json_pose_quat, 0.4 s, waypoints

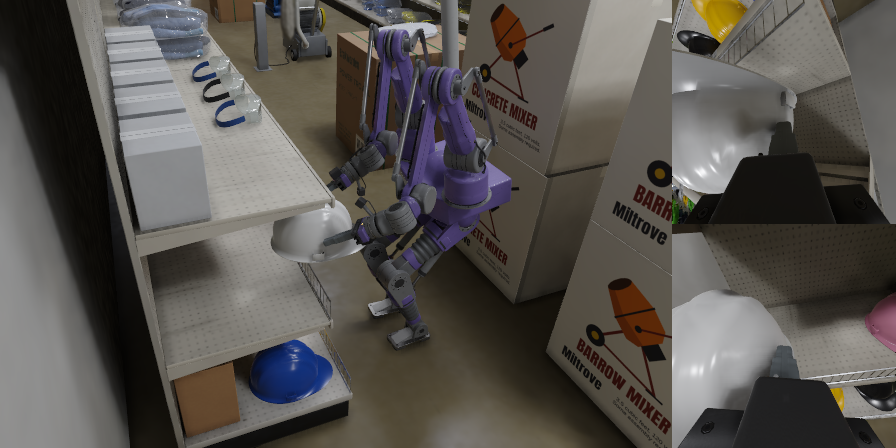R 432 83 661, 86 0 -50, -12 -97 -20, 0. L 457 296 648, 70 -50 -50, 59 81 2, 0. Camera 920 1479 1559, -32 -77 -56, -93 37 2
{"right": {"position": [0.432, 0.083, 0.661], "rotation": [0.059, -0.861, 0.104, -0.494], "gripper": 0.000}, "left": {"position": [0.457, 0.296, 0.648], "rotation": [0.476, 0.272, 0.823, -0.148], "gripper": 0.000}}

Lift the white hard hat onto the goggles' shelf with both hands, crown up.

{"right": {"position": [0.349, 0.089, 0.717], "rotation": [0.072, -0.860, 0.099, -0.495]}, "left": {"position": [0.381, 0.285, 0.703], "rotation": [0.474, 0.280, 0.819, -0.161]}}
